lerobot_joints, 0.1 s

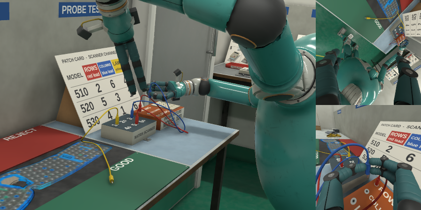R joints 50 38 -19 65 124 -47 -3, 667 -150 136, 52 85 -9, 85 -49 20, 5, tips 0 -12 129, 12 9 130, -12 10 130. L joints 82 128 -60 102 -30 91 -40, 307 421 364, 10 -56 -82, 71 -54 45, 126, tips 0 75 145, 12 -74 147, -12 -74 147. Torso joints 460. Base. Camera -291 1177 542, 55 -79 -27, -81 -58 8
{"right_j1.pos": 49.6, "right_j2.pos": 38.1, "right_j3.pos": -18.8, "right_j4.pos": 65.4, "right_j5.pos": 124.1, "right_j6.pos": -46.8, "right_j7.pos": -2.6, "right_grip.pos": 4, "right_thumb_x.pos": 0.0, "right_thumb_y.pos": -12.4, "right_thumb_z.pos": 128.7, "right_index_x.pos": 11.5, "right_index_y.pos": 9.2, "right_index_z.pos": 130.4, "right_middle_x.pos": -11.5, "right_middle_y.pos": 9.6, "right_middle_z.pos": 130.3, "left_j1.pos": 81.6, "left_j2.pos": 128.3, "left_j3.pos": -60.1, "left_j4.pos": 102.0, "left_j5.pos": -29.5, "left_j6.pos": 90.7, "left_j7.pos": -39.9, "left_grip.pos": 100, "left_thumb_x.pos": 0.0, "left_thumb_y.pos": 75.1, "left_thumb_z.pos": 145.4, "left_index_x.pos": 11.5, "left_index_y.pos": -74.0, "left_index_z.pos": 146.6, "left_middle_x.pos": -11.5, "left_middle_y.pos": -74.0, "left_middle_z.pos": 146.6, "t1.pos": 459.9, "forward.pos": 0.0, "left.pos": 0.0, "turn_left.pos": 0.0}

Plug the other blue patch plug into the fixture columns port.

{"right_j1.pos": 46.7, "right_j2.pos": 35.1, "right_j3.pos": -17.4, "right_j4.pos": 64.5, "right_j5.pos": 125.4, "right_j6.pos": -43.0, "right_j7.pos": 0.1, "right_grip.pos": 0, "right_thumb_x.pos": 0.0, "right_thumb_y.pos": -4.7, "right_thumb_z.pos": 124.5, "right_index_x.pos": 11.5, "right_index_y.pos": 3.0, "right_index_z.pos": 126.8, "right_middle_x.pos": -11.5, "right_middle_y.pos": 3.4, "right_middle_z.pos": 127.0, "left_j1.pos": 81.6, "left_j2.pos": 128.2, "left_j3.pos": -60.1, "left_j4.pos": 102.0, "left_j5.pos": -29.5, "left_j6.pos": 90.7, "left_j7.pos": -39.9, "left_grip.pos": 100, "left_thumb_x.pos": 0.0, "left_thumb_y.pos": 75.1, "left_thumb_z.pos": 145.4, "left_index_x.pos": 11.5, "left_index_y.pos": -74.0, "left_index_z.pos": 146.6, "left_middle_x.pos": -11.5, "left_middle_y.pos": -74.0, "left_middle_z.pos": 146.6, "t1.pos": 460.0, "forward.pos": -0.1, "left.pos": 0.0, "turn_left.pos": 0.0}
